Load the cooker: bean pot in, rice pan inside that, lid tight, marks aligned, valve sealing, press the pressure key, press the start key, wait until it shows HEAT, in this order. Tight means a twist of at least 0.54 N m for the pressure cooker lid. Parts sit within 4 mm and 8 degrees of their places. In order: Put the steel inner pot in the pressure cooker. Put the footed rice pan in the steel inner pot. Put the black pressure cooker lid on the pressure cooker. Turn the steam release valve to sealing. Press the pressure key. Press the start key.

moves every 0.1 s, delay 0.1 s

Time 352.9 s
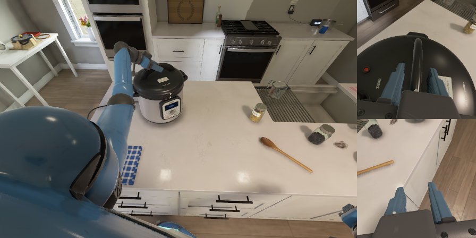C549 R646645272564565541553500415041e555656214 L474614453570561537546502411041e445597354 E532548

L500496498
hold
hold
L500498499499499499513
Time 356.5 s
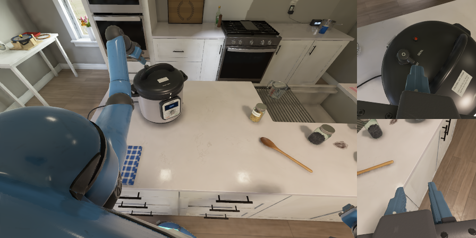C549 R646645272564565541553500415041e555656215 L452607454534579552584500445000e444597354 E532548

L499525502
L500521502
L502516503
L504510505
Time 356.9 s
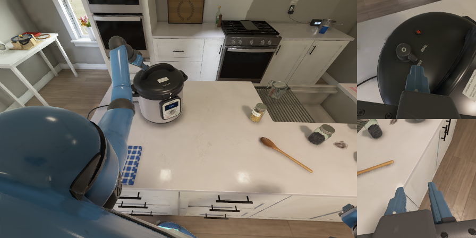C549 R646645272564565541553500415041e555656215 L452617455534579552584500445000e445602352 E532548

L506505508
L507501510500500500500
L508500511
L507501513
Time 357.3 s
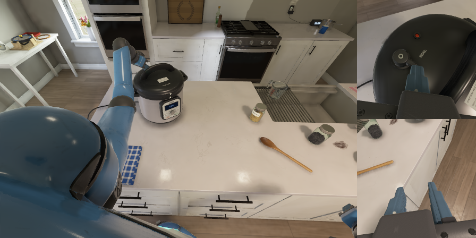C549 R646645272564565541553500415041e555657215 L455619459534579551583500445000e446600354 E532548

L506502514
L503502513
L501503509
L500503505
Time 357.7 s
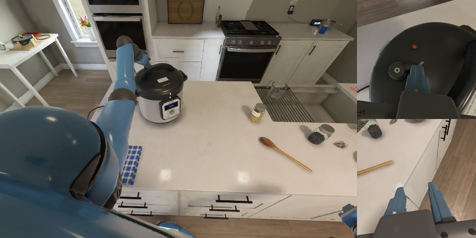C549 R646645272564565541553500416041e554657215 L457619463534579551583500445000e447593356 E532548

hold
hold
hold
L499498502
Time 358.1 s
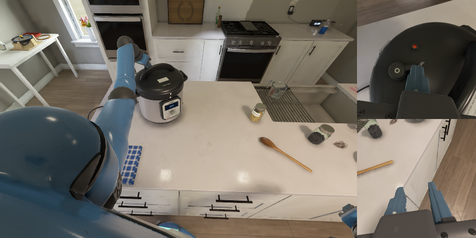C549 R646645272564565541553500415041e555657216 L458619464534579551583500445000e448592357 E532548

L498492500
L496484496
L496476491501499500500
L502468490504497501500
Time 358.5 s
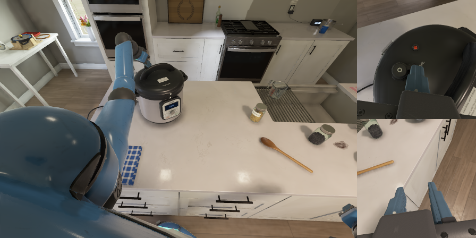C549 R646645272564565541553500415041e555656214 L457614461533579552584500445000e448592355 E532548

L510463492507495502500
L523462494510492502500
L534465494513489502500
L542474490513487500500
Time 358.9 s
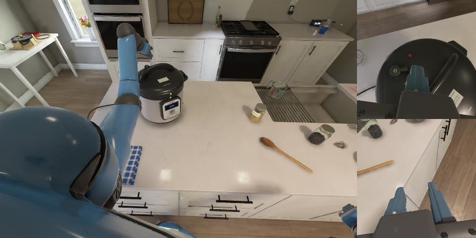C549 R646645272564565541553500415041e555657215 L463599459526572564589509455000e452598355 E532548

L545483483512488497500
L544494476510489495500
L542502471508489494500
L539511468506489492500
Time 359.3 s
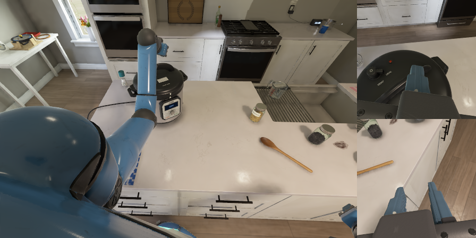C549 R646645272564565541553500415041e555656214 L482593450516559579596510473000e465612348 E532548

L536519466504490492500
L531526466502490492500
L526531466501490493500
L521536465500489493500
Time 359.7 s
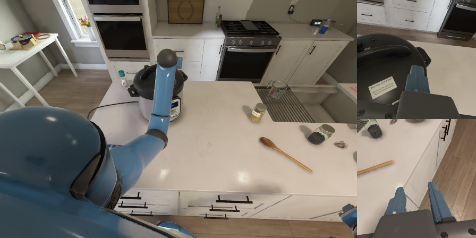C549 R646645272564565541553500415041e555656215 L496602435509553584599499489000e476627335 E532548

L516539465499489494500
L510542466498488495500
L505544468497487496500
L499546470497487497500
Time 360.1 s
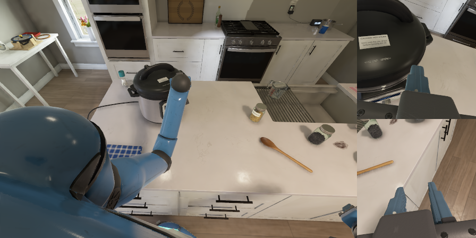C549 R646645272564565541553500415041e555656215 L503619419499554584599491507000e479640318 E532548

L494547471498487499500
L489548473498487501500
L485548475498486502500
L481545478498487504500
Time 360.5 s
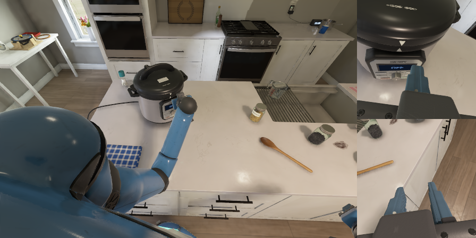C549 R646645272564565541553500415041e555656215 L499640407483557580596490527000e477649302 E532548

L480540480499488505500
L481535483500489505500
L482529486500491505500
L487520491499494503500
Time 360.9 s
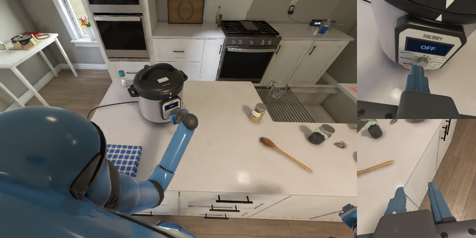C549 R646645272564565541553500415041e555656215 L491657399465555576590497544000e473653292 E532548

L492512494499497502500
L496505497
hold
hold
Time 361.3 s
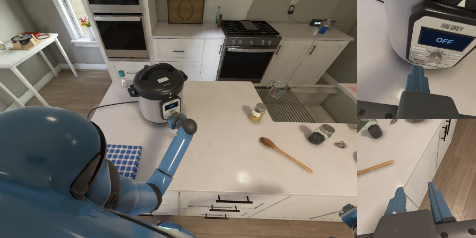C549 R646645272564565541553500415041e555656215 L488662397460555574588500548000e471654289 E532548

L500500500
hold
L500501501
L500502502
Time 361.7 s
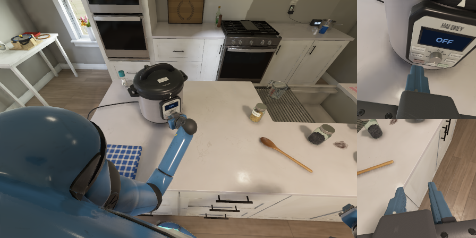C549 R646645272564565541553500415041e555656215 L487662397460555574588500547000e471654289 E532548

L500502502
hold
hold
hold
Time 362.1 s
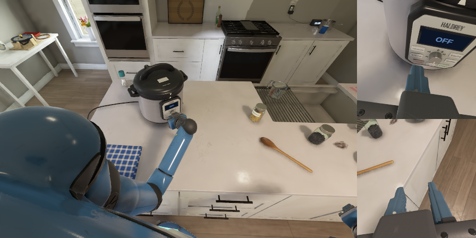C549 R646645272564565541553500415041e555656215 L488662397460555574588500547000e471654289 E532548

L498502503500499500500
L495505506
L493506511
L491507514
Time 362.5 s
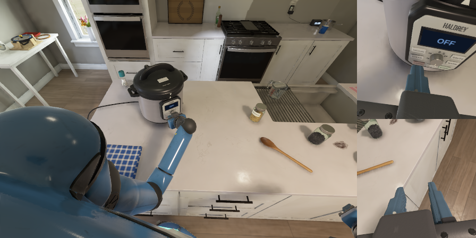C549 R646645272564565541553500415041e555656215 L486664399460555573588500548000e471654290 E532548

L491505515
L492502514
L494499511
L495500508
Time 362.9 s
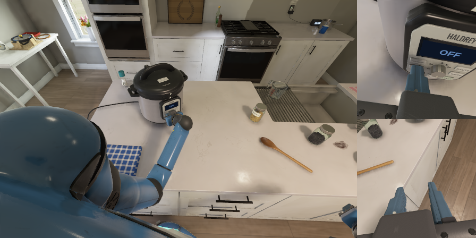C549 R646645272564565541553500416041e555656215 L483666406460555573588500548000e471653293 E532548

L497499506
L498499504
hold
hold
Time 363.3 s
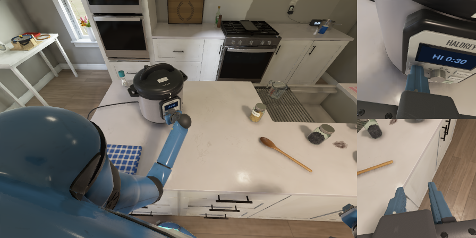C549 R646645272564565541553500415041e554657215 L482665408460555573588500548000e471652296 E532548

L499501500
L501501497
L505501490
L508499484
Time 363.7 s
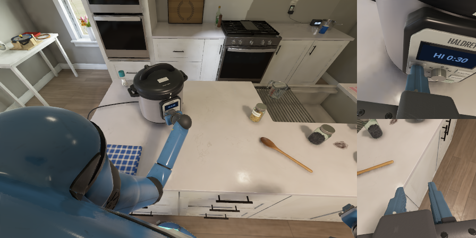C549 R646645272564565541553500415041e555656214 L482666406460555573588500548000e472652294 E532548

L510498482
L510497483
L508497487
L505498492
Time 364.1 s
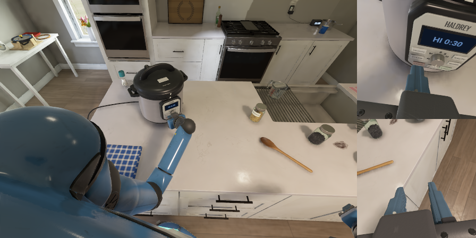C549 R646645272564565541553500415041e555657215 L486665399460555573588500548000e471654290 E532548

hold
hold
hold
hold
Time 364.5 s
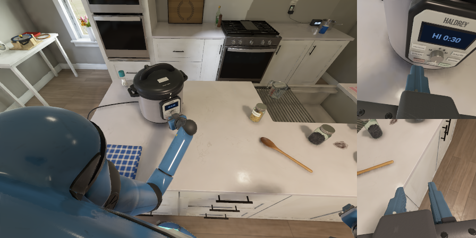C549 R646645272564565541553500415041e555656214 L487665398460555573588500548000e471654289 E532548

L500499499
hold
L501501501
L504504504
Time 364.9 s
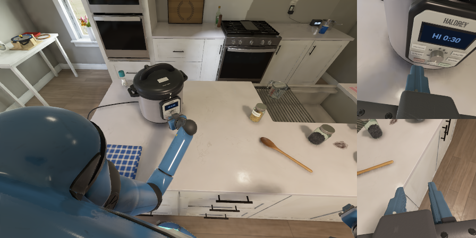C549 R646645272564565541553500415041e555656215 L487664398460555573588500548000e471654289 E532548

L509509508
L514514513
L518517516
L520518517
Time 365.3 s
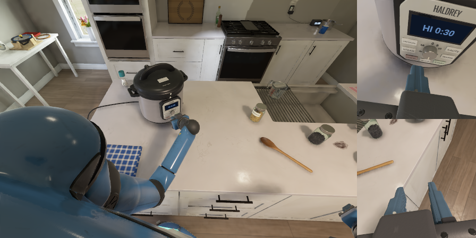C549 R646645272564565541553500415041e555656215 L492669402459555573587500548000e473653292 E532548

L519518517
L515516517
L508511517
L500506516
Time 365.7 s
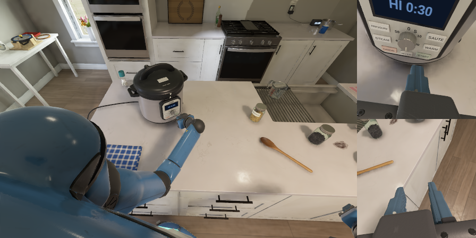C549 R646645272564565541553500415041e555656215 L499677410459555573587500549000e479650299 E532548

L495502514
L494500511
L495500508
L497500505
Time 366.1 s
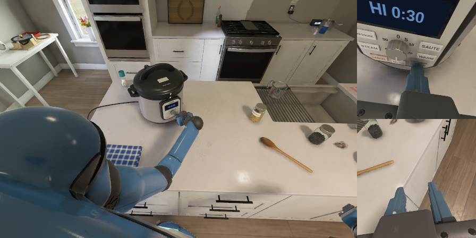C549 R646645272564565541553500416041e555656215 L498678415460555573588500548000e480647304 E532548

L498499504
hold
L499500501
L500500498
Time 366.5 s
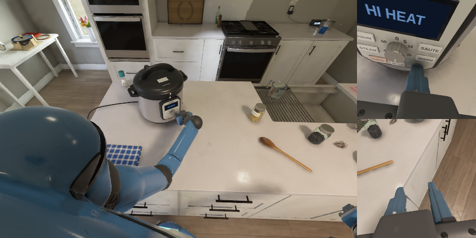C549 R646645272564565541553500415041e554657215 L497678416460555573588500548000e480647305 E532548

L504500492
L508499485
L511497480500500500513
L512492479
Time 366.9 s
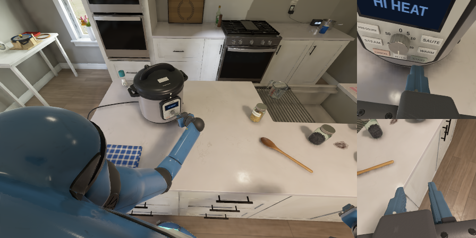C549 R646645272564565541553500415041e555656214 L500678411460555573588500548000e480648302 E532548

L512487480500500500532
L511483482
L509480484500500500536
L508478485
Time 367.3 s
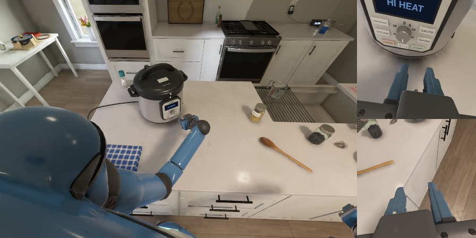C549 R646645272564565541553500415041e555656215 L505671403460555573588500548036e480650298 E532548

L508477485500500501527
L508477485
L509478485500500500515
L508479485
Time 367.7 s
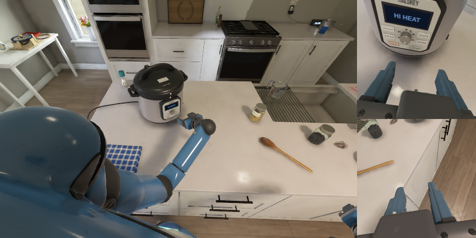C549 R646645272564565541553500415041e555656215 L509661396460555573588500548077e481650295 E532548

L507482488
L504488492
L502493496
hold
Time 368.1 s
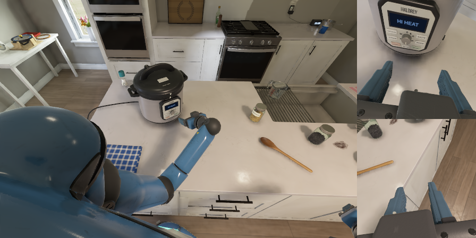C549 R646645272564565541553500415041e555656215 L511655391460555574588500548080e483650294 E532548

L500499500
hold
hold
hold
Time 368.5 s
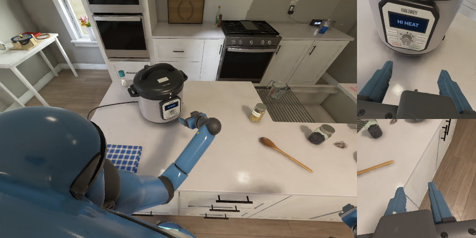C549 R646645272564565541553500415041e555656215 L511654391460555573588500548080e483650294 E532548

hold
hold
hold
hold
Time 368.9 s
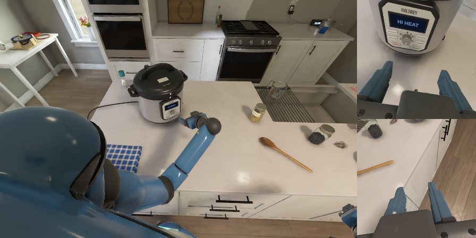C549 R646645272564565541553500415041e555656215 L511654391460555573588500548080e483650294 E532548

hold
hold
hold
hold
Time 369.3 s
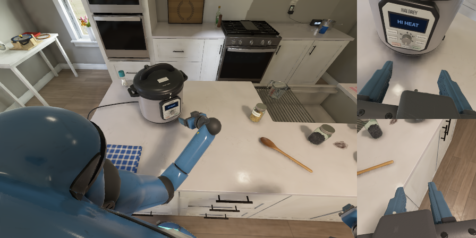C549 R646645272564565541553500415041e555656215 L511654391460555573588500548080e483650294 E532548

hold
hold
hold
hold
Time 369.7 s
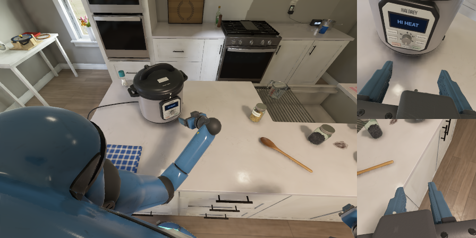C549 R646645272564565541553500415041e555656215 L511654391460555573588500548080e483650294 E532548

done
